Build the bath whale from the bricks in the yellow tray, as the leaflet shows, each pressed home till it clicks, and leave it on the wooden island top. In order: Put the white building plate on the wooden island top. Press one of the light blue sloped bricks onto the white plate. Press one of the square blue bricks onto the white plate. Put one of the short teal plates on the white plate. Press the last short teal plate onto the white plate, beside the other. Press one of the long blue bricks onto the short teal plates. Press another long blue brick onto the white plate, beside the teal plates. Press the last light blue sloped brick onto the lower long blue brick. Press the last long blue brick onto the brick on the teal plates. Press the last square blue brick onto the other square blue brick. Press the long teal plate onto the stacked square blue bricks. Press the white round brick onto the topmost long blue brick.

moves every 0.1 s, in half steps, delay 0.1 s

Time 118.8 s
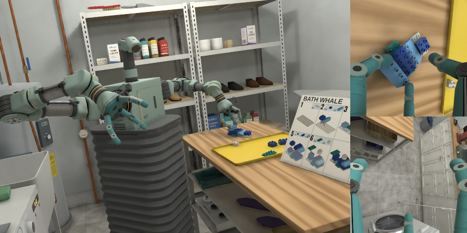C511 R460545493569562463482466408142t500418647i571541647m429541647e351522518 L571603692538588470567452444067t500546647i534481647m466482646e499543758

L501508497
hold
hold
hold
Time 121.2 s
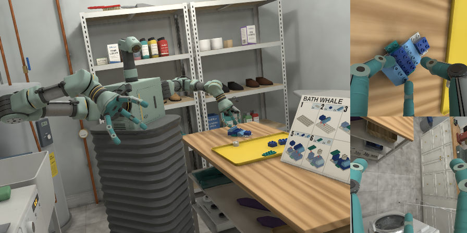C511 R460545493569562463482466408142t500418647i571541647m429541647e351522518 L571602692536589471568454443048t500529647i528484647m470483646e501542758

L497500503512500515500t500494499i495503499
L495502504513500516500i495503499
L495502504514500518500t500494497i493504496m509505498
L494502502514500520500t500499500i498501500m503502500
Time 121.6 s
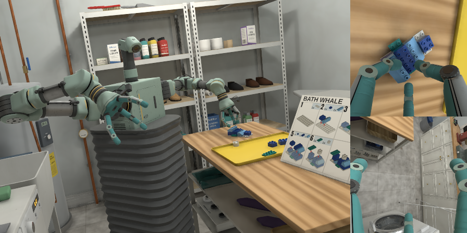C511 R460545493569562463482466408142t500418647i571541647m429541647e351522518 L571602693529593477572463440038t500520646i519489646m466480646e505541756

L496500501516500518500i499500501m509505500
L496500501516498518500m509505501
L496502501513498516500i500500501m510505501
L496502501512498515500m510506500
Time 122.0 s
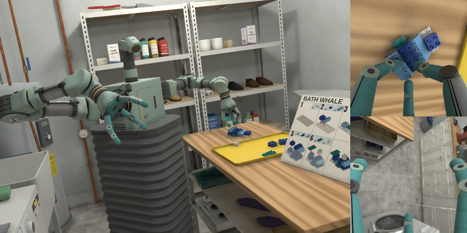C511 R460545493569562463482466408142t500418647i571541647m429541647e351522518 L570602693519597485575476438029t500518646i516490646m474485646e511540753

L496502501509500512500t500492497i490506495m508505496
L496502501508500510500t500500501i500501500m503502500
L496502501507500508500t500501501i502499501m501501501
L496506501507500506500i505497502m500500502
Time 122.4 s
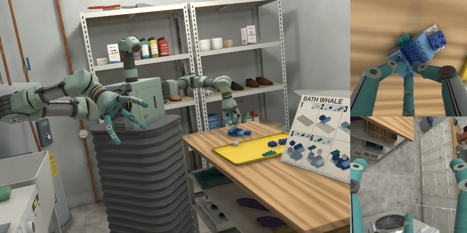C511 R460545493569562463482466408142t500418647i571541647m429541647e351522518 L570603694511599491577486437017t500516646i512493645m484490646e517540751

L497508503504500505500t500502500
L496510501
L498510501
L498518501
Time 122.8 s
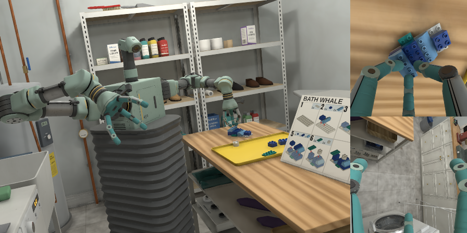C511 R460545493569562463482466408142t500418647i571541647m429541647e351522518 L569604694508599493577489437021t500518647i516491647m484491647e518540750

L498526501
L498534501
L498540501
L498542501
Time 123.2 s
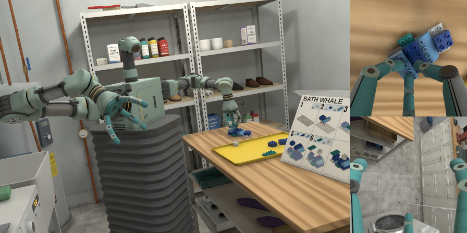C511 R460545493569562464482466408142t500418647i571541647m429541647e351522518 L569606694508599493577489437020t500519646i516492645m485492646e518540750

L501542502m498498502
L503538501i502498504m497497504
L503534501m496497505
L503520501i503497505m496496505
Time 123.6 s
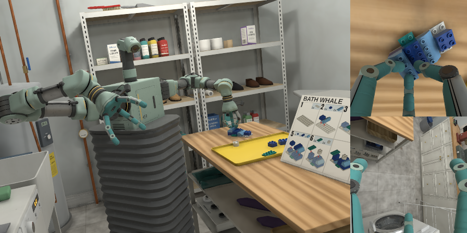C511 R459545493569562464482466408142t500418647i571541647m429541647e351522518 L569607694509599493577489437018t500519646i515492643m486493643e518540750

L503504501i503497506m495496506
L503484501i504496506m494495506
L501470502
L499470503i505497504m494496504
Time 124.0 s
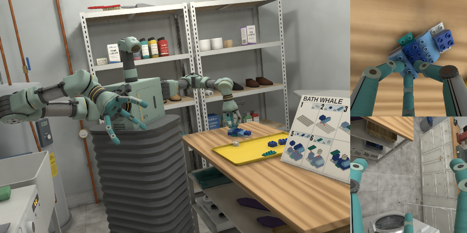C511 R460545493569562463482466408142t500418647i571541647m429541647e351522518 L569606694508599494577490437021t500519646i515490648m484490648e518540750

L498476501i501500500m499500500
Li499502497m502502497
Li498502497
Lm502502498
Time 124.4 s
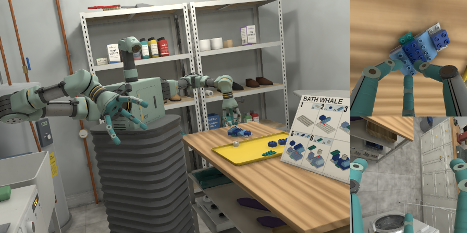C511 R460545493569562463482466408142t500418647i571541647m429541647e351522518 L569603694508599493577489437023t500519646i517490648m483490648e518540750

hold
L501488497t500508500i507496500m493496500
L505468491499504498500t500517500i514492500m486492500
L522460468496512495500t500523500i521488500m479488500
L543468436493522492500t500520500i519489500m481489500
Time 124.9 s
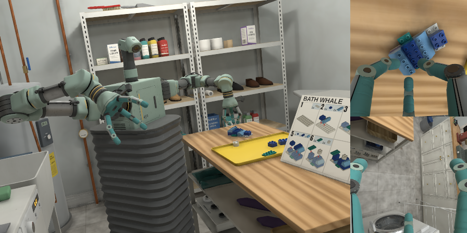C511 R460545493569562463482466408142t500418647i571541647m429541647e351522518 L570599693509599493576488436050t500534647i528484647m472484647e519539749

L563484404487532490500m488493500
Re498500501 L577500384487540488500e586494436
L582506375484542487500t500502500
L584508374484544487500
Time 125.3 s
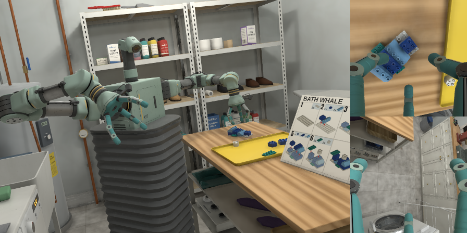C511 R460545493569562463482466408142t500418647i571541647m429541647e351522518 L580598679511598485564481425076t500546647i540477647m461477647e528539743

L584508376482542488500
L584510376480542488500
L584510376480542488500
L584510376479542491500
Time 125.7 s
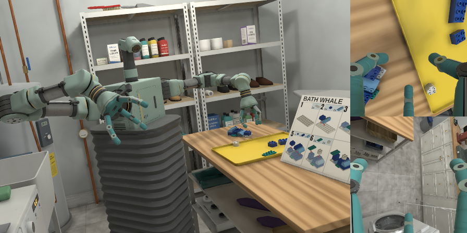C511 R460545493569562463482466408142t500418647i571541647m429541647e351522518 L594599658513596473543471415076t500546647i540477647m460477647e541539731

L586510376480544493500
L586508376478544494500
L584510376480542493500
L581508380480540493500
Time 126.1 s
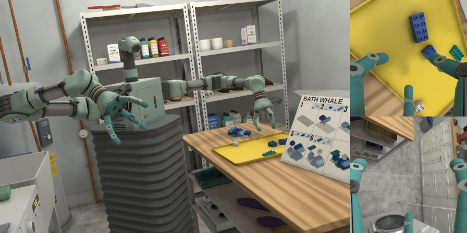C511 R460545493569562463482466408142t500418647i571541647m429541647e351522518 L608600638508592461521460411076t500546647i540477647m460477647e553542714

L570510395483536496500
L557506417486528497500
L539504446488520498500
L521502472
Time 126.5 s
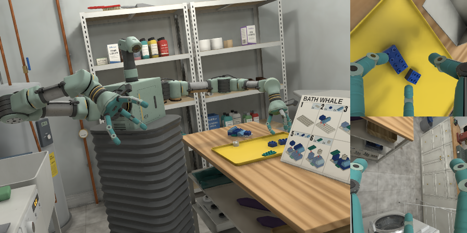C511 R460545492569563464482466408142t500418647i571541647m429541647e350522519 L619602621501588452503452413076t500546647i540477647m460477647e561545693

hold
hold
hold
L498498501
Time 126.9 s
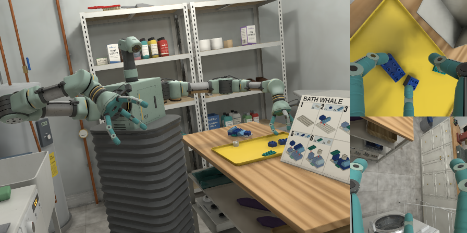C511 R460545493569562464482466408142t500418647i571541647m429541647e350522519 L621602619500586449500449414076t500546647i540477647m460477647e562546687

L498500501
L498510501
L499522503
L499532503
L499532503
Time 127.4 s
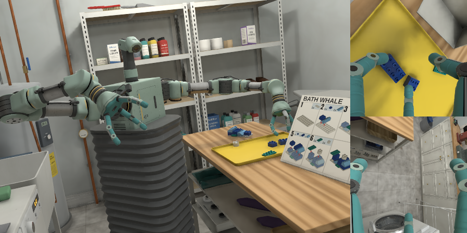C511 R460545492569562464482466408142t500418647i571541647m429541647e350522519 L621603619500586450500450414076t500546647i540477647m460477647e562547687

L499530503
L499526503
hold
L496510501
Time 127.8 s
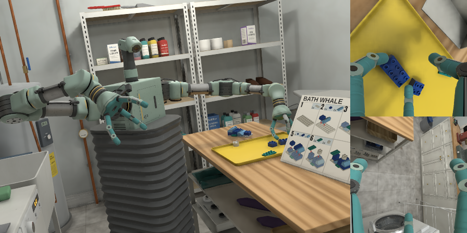C511 R460545493569562464482466408142t500418647i571541647m429541647e350522519 L621608619500586450500450414076t500546647i540477647m460477647e562550686

hold
hold
hold
hold
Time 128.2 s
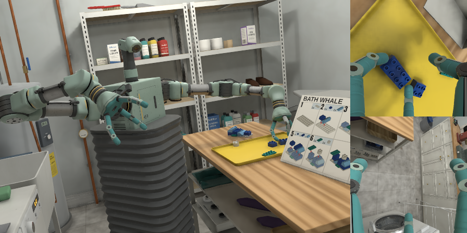C511 R460545493569562464482466408142t500418647i571541647m429541647e350522519 L621610619500586450500450414076t500546647i540477647m460477647e562550686

hold
L499498503
L500498504
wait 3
Li492505500m507504500
hold
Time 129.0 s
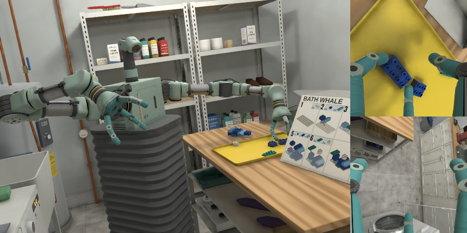C511 R460545493569562464482466408142t500418647i571541647m429541647e350522519 L621609619500586450500450414076t500546647i540477647m460477647e562550686

hold
hold
Li498501499m503501499
Li497501499m505501499
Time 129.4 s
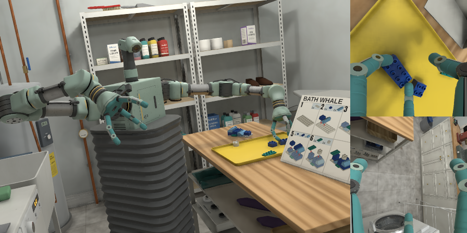C511 R460545493569562464482466408142t500418647i571541647m429541647e350522519 L621609619500586450500450414067t500546647i534481647m465481647e562550686

Li495501498m506502498
Li493501498m508502498
Li492501498m509502498
Li490501498m510501498
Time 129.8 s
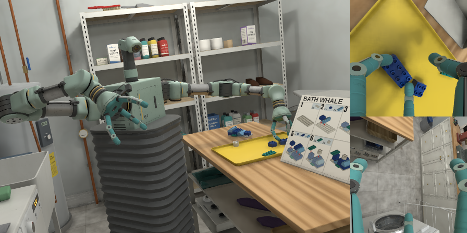C511 R460545493569562464482466408142t500418647i571541647m429541647e350522519 L621609619500586450500450414067t500546647i535481646m466481646e562550686

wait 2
L498486501
L498470501
L496452506502498499500
L489442515502494499500
L471442541502486499500
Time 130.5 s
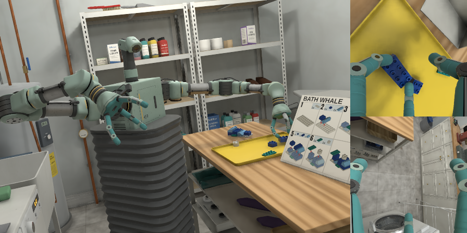C511 R460545492569562464482466408142t500418647i571541647m429541647e350522519 L621605619500587450500450413067t500546647i535481646m466481646e562549687

L453446570500474500500
L436458599500466500500
L425470616498460501500e437478656
L419480622500458500500
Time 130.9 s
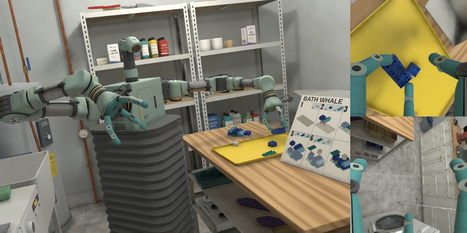C511 R460545493569562464482466408142t500418647i571541647m429541647e350522519 L613596632509587451514450414067t500546647i535481646m466481646e555543708

L417488623501456502500
L417490621501454502500
L417494621501454502500
L417496621501454502500
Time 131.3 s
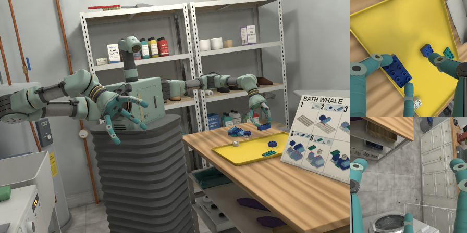C511 R460545493569562464482466408142t500418647i571541647m429541647e350522519 L602595649519587454532451419067t500546647i535481646m466481646e545541726

L417498621500456500500
L417498621500456500500
L417498621501456502500
L422498617501458502500
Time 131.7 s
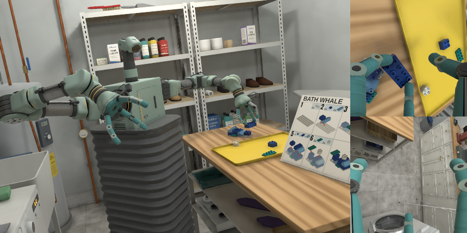C511 R460545493569562463482466408142t500418647i571541647m429541647e351522518 L589595669530587461551451430067t500546647i535481646m466481646e528540743

L427500609501460502500
L443508583500470500500e409494547
L460516557500478500500e437500531
L478516530
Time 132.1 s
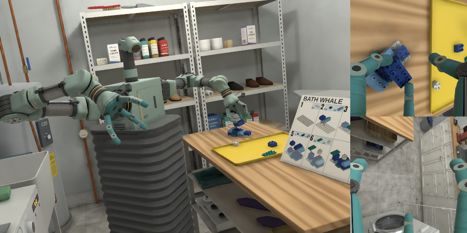C511 R460545493569562463482466408142t500418647i571541647m429541647e351522518 L578596686537587468566451443067t500546647i535481646m466481646e507538755

L490510513
hold
L498500501501500502500
hold
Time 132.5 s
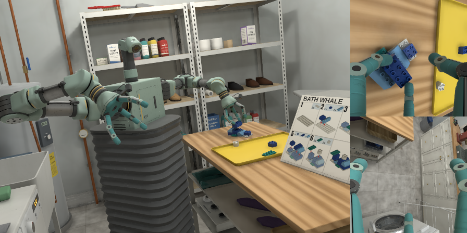C511 R460545493569562463482466408142t500418647i571541647m429541647e351522518 L577597688538587469567451444067t500546647i535481646m466481646e506538756

hold
hold
L498510501
L496518501
L496526501
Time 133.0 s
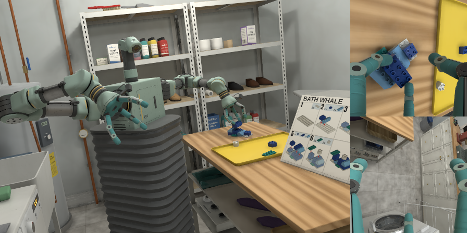C511 R460545493569562463482466408142t500418647i571541647m429541647e351522518 L577597688537587469567452444067t500546647i535481646m466481646e506538756

L494524502
L494520502
L494514502
hold
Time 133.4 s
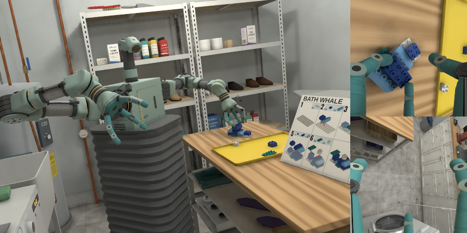C511 R460545493569562463482466408142t500418647i571541647m429541647e351522518 L576601688537588469567452444067t500546647i535481646m466481646e506539756

hold
hold
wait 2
L498498501i499500500m501500500
Li500500501m501500500
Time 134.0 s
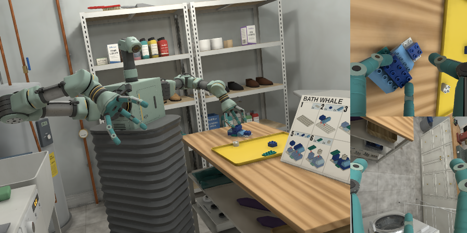C511 R460545493569562463482466408142t500418647i571541647m429541647e351522518 L576602688537588469567452444067t500546647i535481647m466481646e506539756

Lt500499500i501500500m499500500
L498496501t500497500
L498488501504500505500
L498482501511500513500i503498500m497497500
L499486503523500525500i502497500m497497500
L499496503531500535500
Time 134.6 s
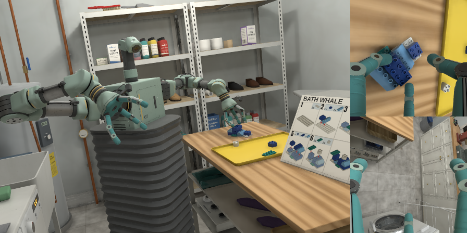C511 R460545493569562463482466408142t500418647i571541647m429541647e351522518 L576601689534590472569456443068t500544647i536480647m464480646e507538755

L498502501532498537500
L497504499525498531500
L497502499516498519500
hold
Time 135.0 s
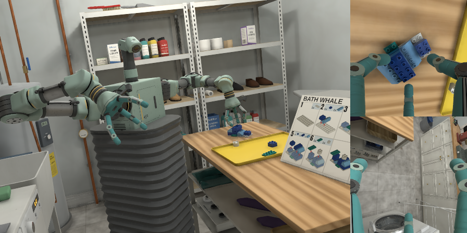C511 R460545493569563464482466408142t500418647i571541647m429541647e351522518 L575601689517598486576479438070t500543647i537478647m463479646e518539750

L497500503
hold
hold
hold
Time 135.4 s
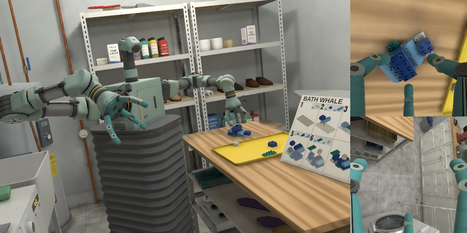C511 R460545493569562463482466408142t500418647i571541647m429541647e351522518 L575601689514598489576482438070t500543647i537478647m463479646e520539748

Lt500507500i492505502m508504502
Li493504502m507504502
Li493504502m507504502
Li491505500m509505500
Li490506499m510506499
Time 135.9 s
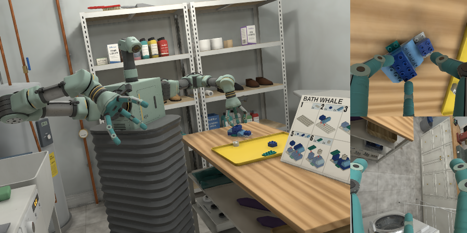C511 R460545493569562463482466408142t500418647i571541647m429541647e351522518 L575601689514598489576482438065t500550647i531482649m469482648e520539748

Li490506499m510506499
Li490506498m510506498
Li492504499m508504499
Li495503499
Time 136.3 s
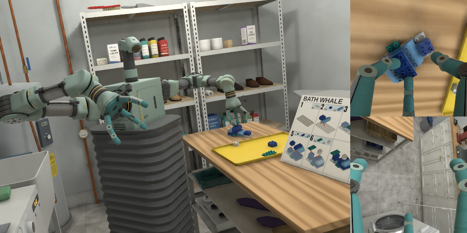C511 R460545493569562463482466408142t500418647i571541647m429541647e351522518 L575601689514598489576482438048t500550647i520488648m480489648e520539748

hold
hold
L498506501
L496514501
